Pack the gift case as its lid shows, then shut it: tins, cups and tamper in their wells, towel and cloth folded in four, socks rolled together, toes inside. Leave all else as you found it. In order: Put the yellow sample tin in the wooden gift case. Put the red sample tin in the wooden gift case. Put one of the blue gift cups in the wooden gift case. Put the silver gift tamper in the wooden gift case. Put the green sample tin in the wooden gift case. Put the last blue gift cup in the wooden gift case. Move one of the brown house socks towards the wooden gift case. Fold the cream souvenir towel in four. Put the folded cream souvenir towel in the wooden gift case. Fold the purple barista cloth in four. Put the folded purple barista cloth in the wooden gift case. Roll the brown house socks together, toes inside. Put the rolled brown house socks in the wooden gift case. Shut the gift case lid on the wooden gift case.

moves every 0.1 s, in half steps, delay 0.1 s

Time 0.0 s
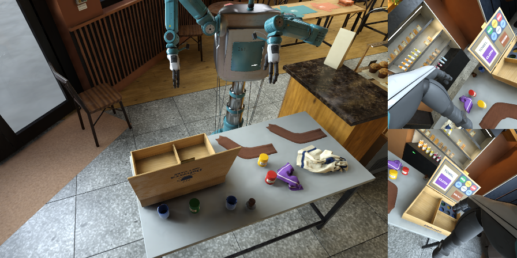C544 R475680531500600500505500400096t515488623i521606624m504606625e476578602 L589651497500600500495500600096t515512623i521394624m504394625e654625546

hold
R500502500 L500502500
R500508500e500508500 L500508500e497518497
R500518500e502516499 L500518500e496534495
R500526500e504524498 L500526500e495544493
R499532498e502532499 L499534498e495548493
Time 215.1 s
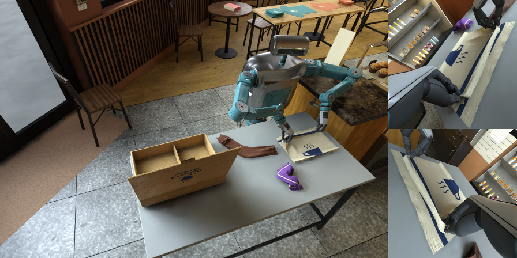C544 R648784512500600500570500428000t513537625i523549625m505553626e563718506 L710784533500600500510500600000t514461625i524452625m505450626e771721601

R497502510 L497500510
R498500505 L498500505
L499502503
R499500498
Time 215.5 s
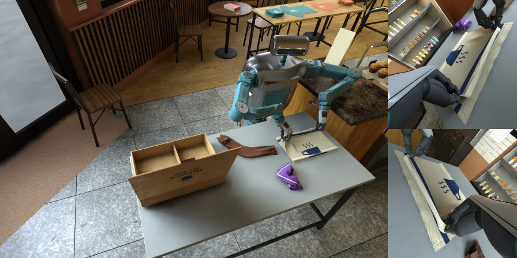C544 R647784514500600500570500428000t513537625i523549625m505553626e563718506 L709784535500600500510500600000t514461625i524452625m505450626e771722602

L500500500
hold
R500502500 L500502500
R500504500 L500504500
R498508501 L500508500
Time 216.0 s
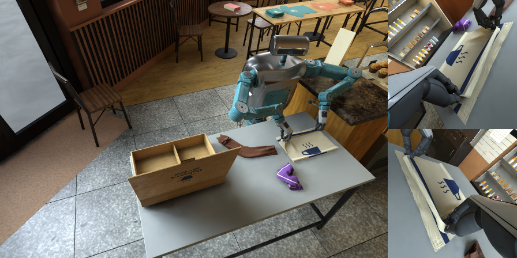C544 R647784514500600500570500428000t513537625i523549625m505553626e563719506 L709784536500600500510500600000t514461625i524452625m505450626e771722602

R498510501 L501510502
R498508501 L501510502
R501506502
L500502500
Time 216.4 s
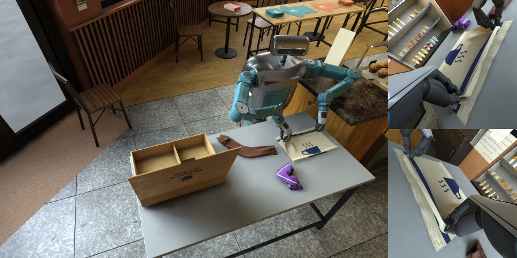C544 R647785514500600500570500428000t513537625i523549625m505553626e563720506 L709786536500600500510500600000t514461625i524452625m505450626e771723602

hold
R497502499
hold
hold
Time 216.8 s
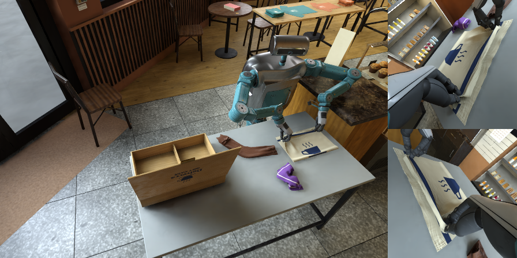C544 R647786514500600500570500428000t513537625i523549625m505553626e563720506 L709786536500600500510500600000t514461625i524452625m505450626e771723602

R498502501 L501500502
R497502503t504521493i497491496m499494497 L502500504t503482493i497509496m500504497
R495500504t503506497i498503500m499504499 L502502506t501496497i498498499m499493499
Rt502492499i499513500m499513499 L502502506t501510499i498484500m499483500
R496502502t502487499i499515499m500515499 L500500504t501514500i499482501m500483500
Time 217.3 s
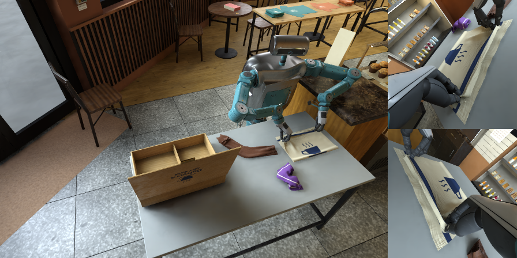C544 R647786515500600500570500428000t513538625i523552626m504554626e562720506 L709786536500600500510500600000t514461625i523450625m504449625e771723602

R497500503t501485500i499517499m500512500 L500500504t501515501i498482500
R498500505t500493500i499509500m500505501 L500500504t500508500i499492500
L500500504t500502500
R499500503i500499500 Li500501500
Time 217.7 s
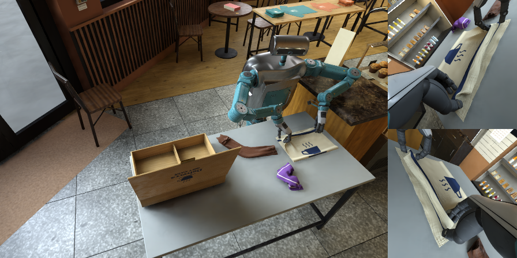C544 R646786515500600500570500428027t515526624i521568625m504568625e562720506 L709786537500600500510500600027t515474625i521432625m504432625e771723603

Ri500499500 L501500502
hold
hold
hold
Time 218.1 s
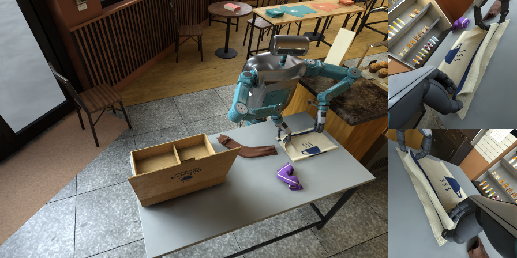C544 R646786516500600500570500428028t515525624i521568625m504569626e562720506 L710786538500600500510500600028t515475624i521432625m504432625e771723604

R500496500 L500496500
R500492500 L500492500
R500488500 L500486500
R500482500 L499482498
R502478499e501480497 L499478498
